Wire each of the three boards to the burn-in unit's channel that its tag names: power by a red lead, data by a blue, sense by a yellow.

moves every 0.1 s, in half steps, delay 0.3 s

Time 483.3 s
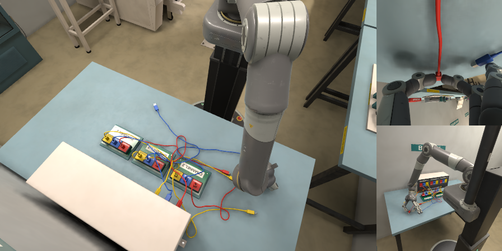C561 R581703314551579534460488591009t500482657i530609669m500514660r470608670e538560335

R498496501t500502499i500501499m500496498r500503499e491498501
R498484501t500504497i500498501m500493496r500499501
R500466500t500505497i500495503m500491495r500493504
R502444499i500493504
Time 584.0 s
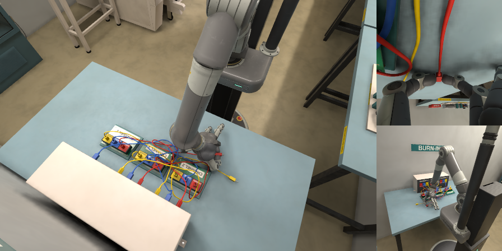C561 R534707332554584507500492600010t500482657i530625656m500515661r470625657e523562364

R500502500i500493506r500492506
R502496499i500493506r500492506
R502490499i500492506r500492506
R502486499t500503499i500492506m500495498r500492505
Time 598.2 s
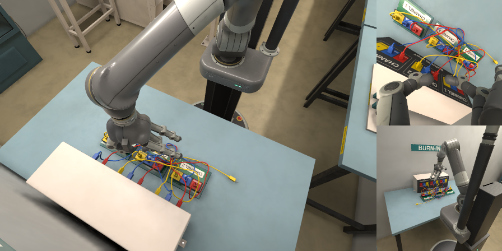C561 R470651312500600492599501511023t500476658i530624657m500522660r470625657e538547380

R611530491502478499500
R611532491499478498500
R611532491499478498500
R612530493500478500500
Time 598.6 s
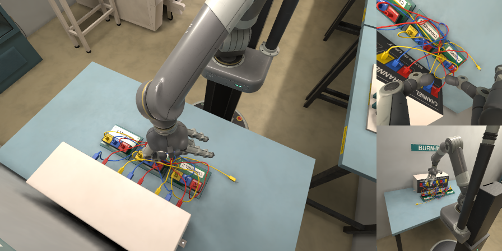C561 R495659310502600492596500528023t500476658i530624657m500522660r470625657e545544386

R610530492499474498500
R603532492501468497500
R592534493501460497500
R585538493499454498500
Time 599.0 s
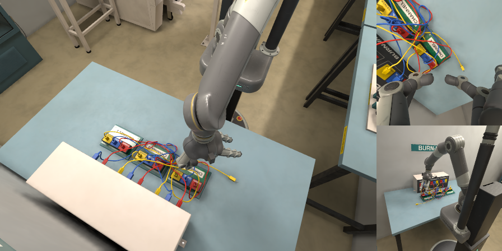C561 R517665309503600492590500543023t500476658i530624657m500522660r470625657e552543389

R571546494496450498500
R556556496496450498500
R536564497498466497500
R518568499499484498500
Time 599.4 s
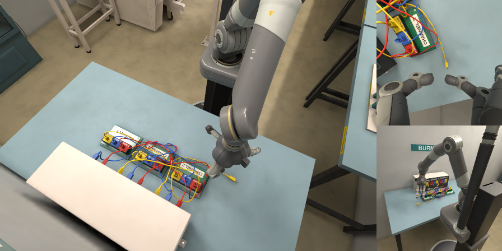C561 R538673307506600494572500569023t500476658i530624657m500522660r470625657e555545386

R506556499
R500536500
R498516501
hold
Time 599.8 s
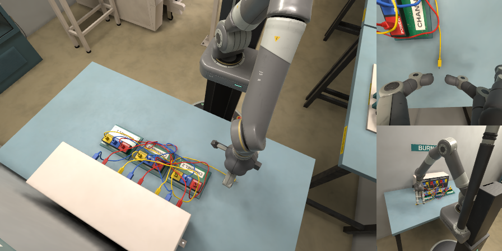C561 R545687306508599494555500584023t500476658i530624657m500522660r470625657e557550378

hold
hold
hold
R502510499495500489500
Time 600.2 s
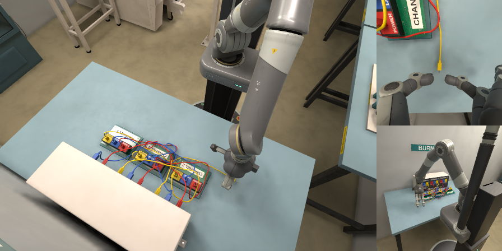C561 R545691306509599494555500583023t500476658i530624657m500522660r470625657e557551376

R504522500491500477500
R500528500486502466500
R500526500482502459500e425512477
R498528501480502456500e430522470
R500530500479500454500e428536459
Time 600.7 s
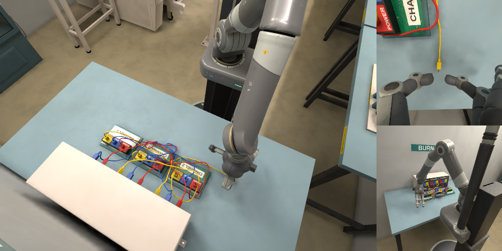C561 R546694306520597490555498583023t500476658i530624657m500522660r470625657e548551374

R497532499482500462500e436542457
R498536497487502475500e453540461
R500536500
R500530500498500497500
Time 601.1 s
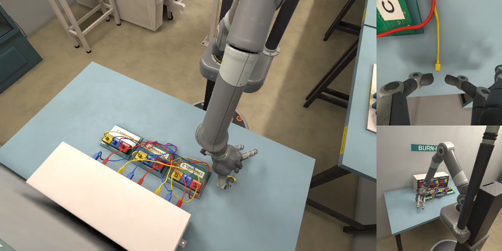C561 R546701306551583476554491584023t500476658i530624657m500522660r470625657e534558366

R500518500t500504500m500495500
hold
hold
Rt500503500m500495500
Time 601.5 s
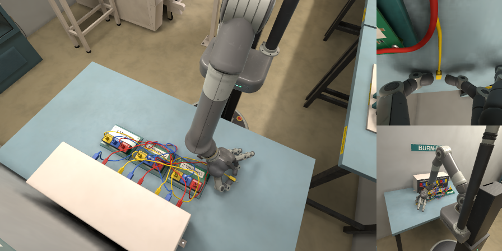C561 R546707305555579473554491584022t500477657i530625656m500522660r470625657e530563361

Rm500495500
Rt500503500
Rt500503501m500495500
Rt500499500m500499499
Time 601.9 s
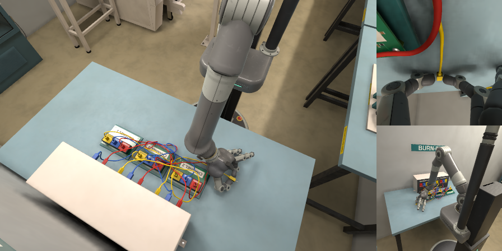C561 R546707305555579473554491583013t500480657i530625656m500516660r470625657e530563361

Rt500500499i500495504m500496498r500497503
Rt500501499i500493506m500496497r500492506
Rt500502500i500493506m500495498r500491508
Ri500493506r500492506
R500500500i500493506r500492506
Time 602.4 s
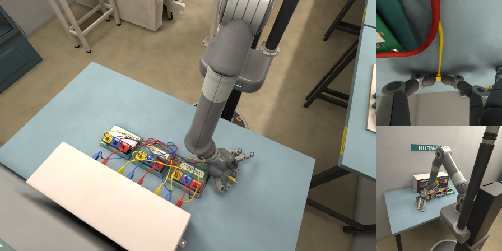C561 R546707305555579473554491584010t500480657i530624657m500513660r470622659e530563361

R500494500t500503500i500492506r500492506
R500488500r500492505
R500484500i500492506r500494504
R500484500t500503499i500492506m500495498r500497502
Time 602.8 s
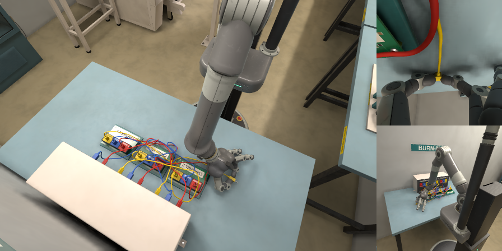C561 R546706306555579474554490584009t500481657i530621659m500513660r470612667e530563361

R500486500t500502499i500493505m500497499r500498501
R500490500i500494504r500501499
Ri500496503r500502498
Ri500498501
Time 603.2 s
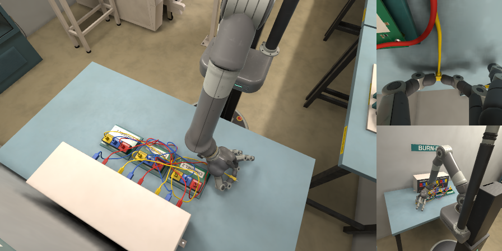C561 R546703306555579473554491583009t500481658i530612667m500513660r470607671e531560364

Ri500501500r500503498
hold
R499492503t500503498m500494497
R500478504t500506497i500496502m500490495r500497502
R504460507t500507497i500494503m500489494r500493504
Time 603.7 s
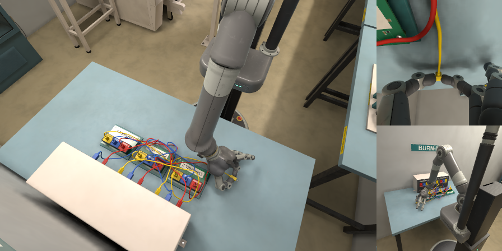C561 R547703306555579473554491584009t500481658i530610668m500513660r470609669e531560364

R507444512i500493504m500489494r500492505
R504430519501502497500i500492505r500492504
R499420522499506494500t500507497i500492504m500488494r500493504
R491424527499514487500i500493503
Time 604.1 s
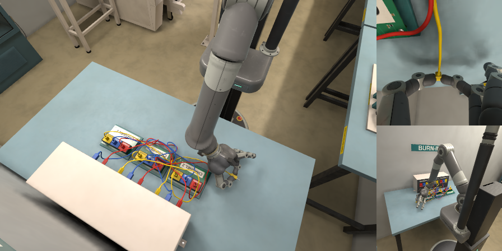C561 R547696307555579473554491583008t500482657i530605671m500513660r470605671e533554370

R484436531498526478500t500509496m500486492r500495502
R475448532497534472500t500510494i500498501m500484490r500497501
R469456533496536467500t500511494m500481489
R462464534498536466500t500513493i500499501m500479487r500499500
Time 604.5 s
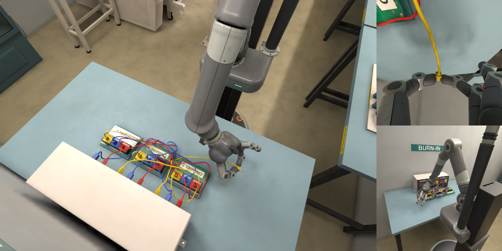C561 R546678313558573465563486576007t500482657i530596675m500512660r470597675e532545385

R459468537500534465500t500514492m500478486
R453472538501530467500
R443472537503528470500i500499500
R436474534504524472500
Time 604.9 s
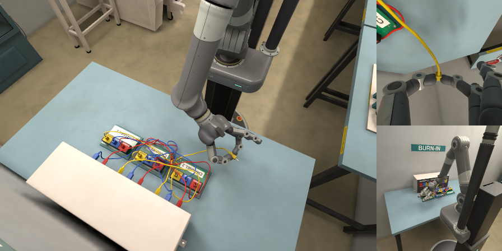C561 R538669320562558447576470557006t500482657i530595676m500512660r470594676e527543393

R432476530502522473500
R428478525503522475500
R424480518506520475500
R423482512506518475500
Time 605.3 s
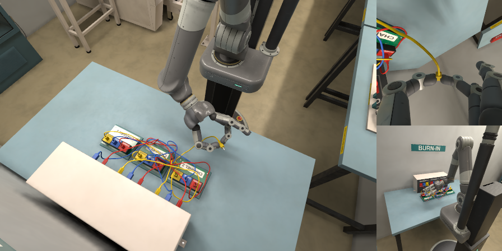C561 R526663327562547437578454542006t500483657i530594676m500512660r470594676e519543397

R421484506505518478500
R419484502505518481500
R418484500506514482500
R416486497505512485500
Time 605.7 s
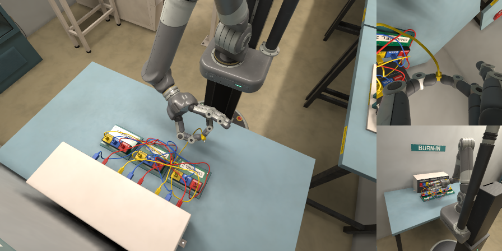C561 R507658330559538428573436526006t500483657i530594676m500512660r470594676e511545397

R414488496505512485500e466518495
R414486496505514485500e466520495
R415484495504514488500
R416484497504512488500
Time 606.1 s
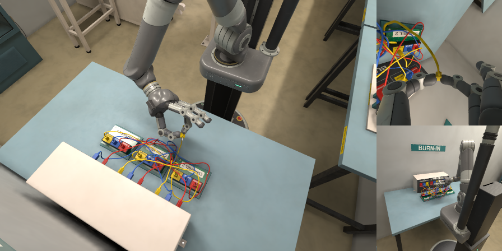C561 R488654330556534424566427516006t500483657i530594676m500512660r470594676e503549397

R414486496506512487500
R414488496507514484500
R419488498508516483500
R422492498509520480500
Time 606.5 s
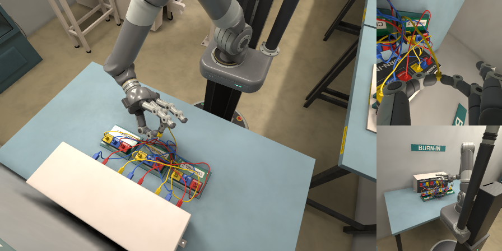C561 R469651329552532421559420506006t500483657i530594676m500512660r470594676e495554397

R425500499510524478500
R426514498510522478500
R431530498509520480500
R443542499506514487500
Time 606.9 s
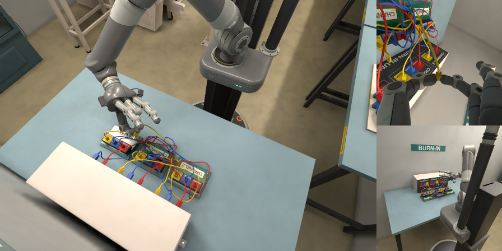C561 R451650329545530416546411493006t500483657i530594676m500512660r470594676e488558399

R461550501503508493500
R478546502
R489534502t500511494i500499501m500483490r500499501
R494518501t500508496i500497502m500488494r500497502
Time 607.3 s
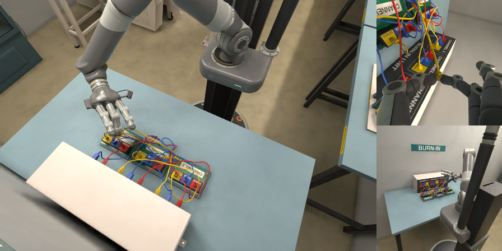C561 R439657328540530413535408484006t500483657i530594676m500512660r470594676e478567398

Rt500506497i500498501m500490495r500498501
R500500500i500499500r500499500
Ri500501499r500501499
hold
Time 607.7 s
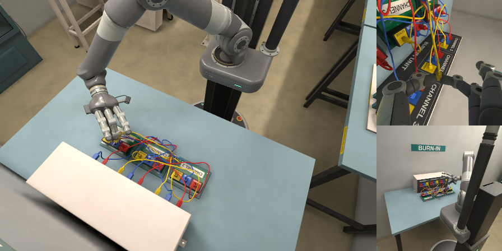C561 R436663329539530413535408484007t500482658i530593677m500512660r470593677e475570398

hold
R487502501
R472504500
R462506502
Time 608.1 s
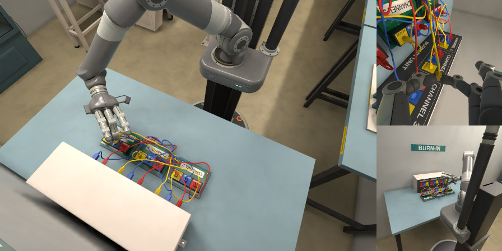C561 R436663329539530413535408484007t500482658i530593677m500512660r470593676e476570398

R460506503500498500500
R460504503
R459504502
R459504502500500500500
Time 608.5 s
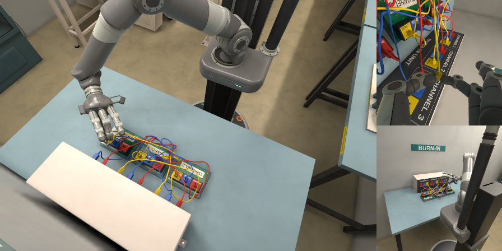C561 R429664329540530413535408484007t500482658i530593677m500512660r470594676e471575398

R459504502
R460506503500500500500
R460506503
R463504501
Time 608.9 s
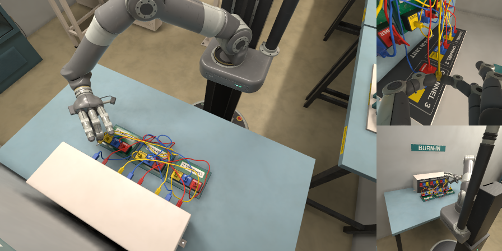C561 R420665329541530414535408484007t500482658i530593677m500512660r470594676e466581400

R468504501500500500500
R475502501
R482502501
R489500502
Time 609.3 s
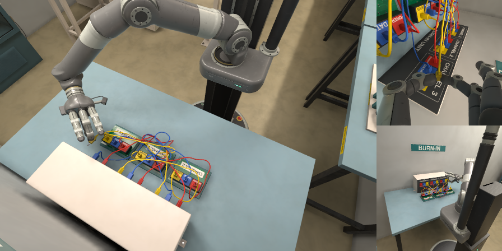C561 R412666330541530414535408484007t500482658i530593677m500512660r470594676e462587402

hold
hold
hold
R500500500500498500500
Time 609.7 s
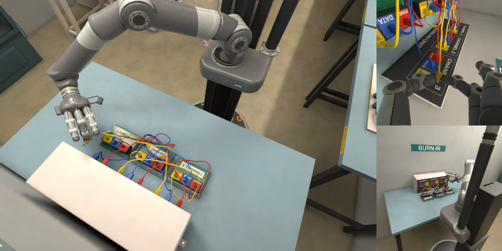C561 R409667330541530414535408484007t500482658i530593677m500512660r470594676e461589402

hold
hold
hold
hold
hold
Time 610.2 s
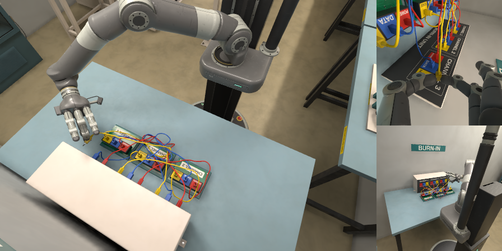C561 R409667330542530414535408484007t500482658i530593677m500512660r470594676e460590402

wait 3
R499516498502498499500t500508495i500501500m500488493r500501500
R497534495502494496500t500509495m500486492
R495542491502490496500
R494540490502490496500m500485492
R493528485
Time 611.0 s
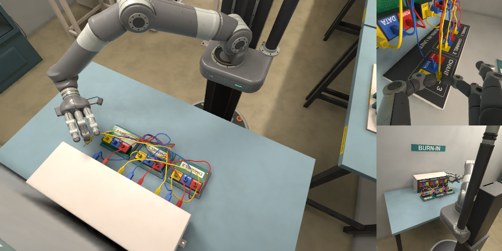C561 R409670330544530415534407484007t500482657i530595676m500512660r470595676e459594402

R492514484
R493504485
R493500488
R493500488
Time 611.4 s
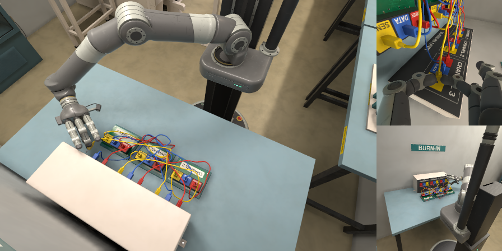C561 R407677326548530418533407485007t500482657i530595676m500512660r470595676e455603401

R494500490
R496500493t500510494m500484491
Rt500512493m500481489
Rt500514492m500478486
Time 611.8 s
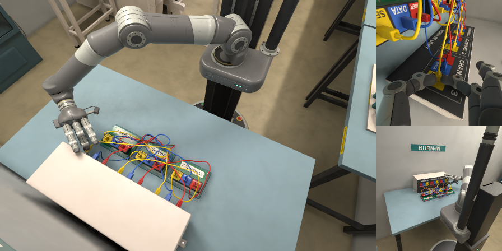C561 R406677324548531418533407485007t500482657i530595676m500512660r470595676e455605400

Rt500515491m500475484
R499500494t500518488m500472480
R497500490t500519488m500470479
R495500484
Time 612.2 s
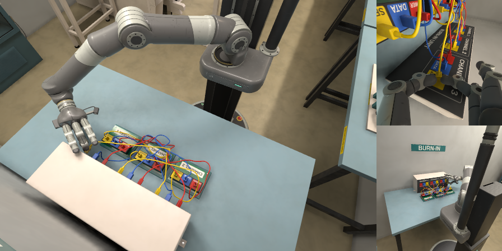C561 R406677324548531418533407485006t500483657i530595676m500512660r470595676e455605400

R494502483
R494500483
R493502481
R495502480
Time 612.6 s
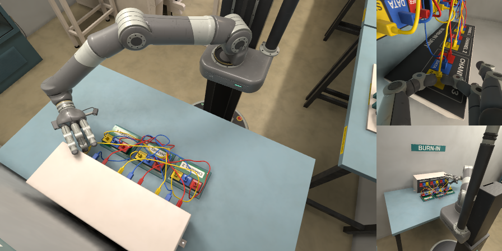C561 R405677323548531418534407485006t500483657i530595676m500513660r470595676e455607400

hold
hold
hold
R495502484
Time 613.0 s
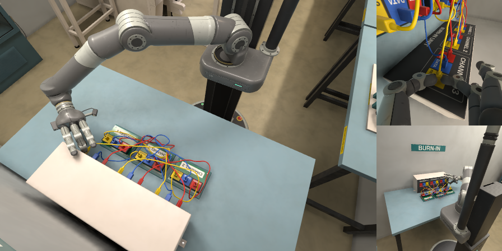C561 R405677322548531418534407485006t500483657i530595676m500513660r470595676e455607399

hold
hold
R498500492
R501500502t500514492m500476485
R501500502t500505498m500491496
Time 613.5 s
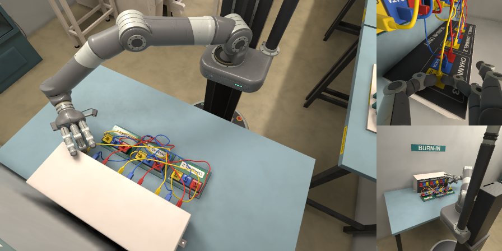C561 R405677322548531418534407485006t500483657i530595676m500513660r470595676e455607399

Rt500499500m500501500
R502500499t500498499m500502500
Rt500497499m500503500
Rt500496499m500503499
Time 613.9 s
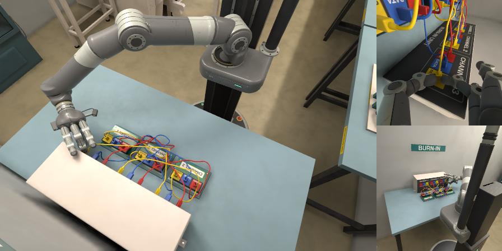C561 R405677322548531418533407485007t500483658i530595676m500513660r470595676e455606399

Rt500495500i500515492m500506499r500515492
Rt500497501i500519489m500504500r500517491
Rt500499501i500524485r500520488
Ri500516489r500516489
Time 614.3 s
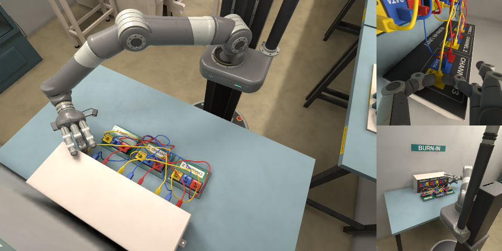C561 R405677322548531418533407485015t500479657i530597675m500517660r470597675e455607399

R499498503t500499500i500511491m500502500r500513490
R490492515i500506495r500509493
R484482531m500502500
R481470542503492498500r500502498
